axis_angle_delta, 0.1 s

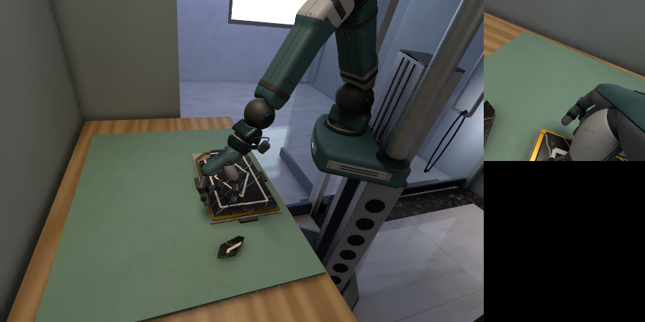R 380 402 67, -22 26 -94, 93 35 -12, 35, tips 15 12 124, 15 81 125, 6 43 74. Base. Camera 261 866 515, 13 -82 -56, -97 -23 11

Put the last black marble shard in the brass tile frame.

position: -1.9 3.8 0.4; rotation: 0.86 0.12 -0.49 12.2; gripper: 3.7; thumb: 0.0 -0.2 0.0; index: 0.0 0.1 0.0; middle: 0.0 0.0 0.0
base: 0.0 0.0 0.0
